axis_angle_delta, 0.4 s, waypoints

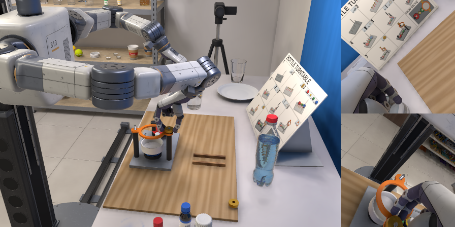R 493 -70 143, -1 -5 -100, -98 18 0, 26, tips 15 26 124, 24 68 125, 6 67 125, -10 40 66, -21 39 60. L 470 308 152, 0 0 -100, -99 14 0, 14, tips 15 -26 124, 15 -68 126, 6 -43 74, -9 -40 66, -21 -39 59. Camera 632 -1004 689, -13 88 -46, 99 14 0

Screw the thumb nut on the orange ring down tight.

right position: 0.0 0.0 0.0; rotation: 0.00 0.00 -1.00 17.6; gripper: 2.3; thumb: 0.0 -0.1 0.0; index: 0.0 -0.6 0.0; middle: 0.0 -0.2 -0.1; ring: 0.0 0.0 -0.1; little: 0.0 0.0 0.0
left position: 0.0 0.0 0.0; gripper: 1.4; thumb: 0.0 -0.1 0.0; index: 0.0 0.0 0.0; middle: 0.0 0.0 -0.1; ring: 0.0 0.0 0.0; little: 0.0 0.0 0.0
